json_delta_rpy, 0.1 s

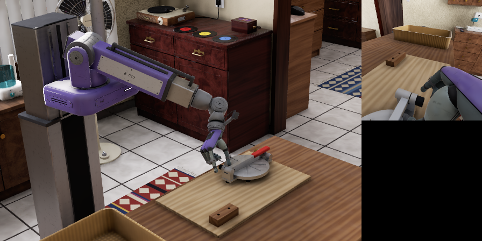R 623 74 68, 53 -9 -84, -17 -99 0, 32, tips 15 12 122, 15 82 123, 7 36 86, -9 31 78, -18 32 70. Base. Camera 1596 -1401 1054, -56 72 -41, 80 60 -4

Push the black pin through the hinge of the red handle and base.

{"arm": {"position": {"x": -1.6, "y": 0.0, "z": 5.3}}}
